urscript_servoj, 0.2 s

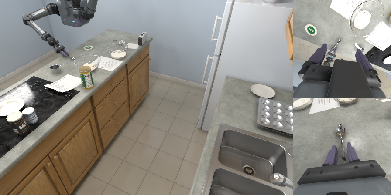R joints 86 14 -117 99 -6 -2 -98, 423 187 1012, 4 84 -55, 100 -5 0, 32. L joints 3 145 10 105 -75 56 -133, 381 418 1372, 6 -3 -100, 95 31 5, 94. Torso joints 494. Base. Camera 1829 1801 2036, -70 -33 -63, -43 90 0
servoj([1.5070, 0.2452, -2.0443, 1.7304, -0.1058, -0.0321, -1.7139]) # right
rq_move(169) # right
servoj([0.0477, 2.5344, 0.1739, 1.8394, -1.3124, 0.9795, -2.3149]) # left
rq_move(0) # left
set_torso([0.494])
set_base([0.000, 0.000, 0.0000])

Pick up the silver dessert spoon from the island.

servoj([1.5015, 0.2402, -2.0480, 1.7285, -0.1076, -0.0479, -1.7150]) # right
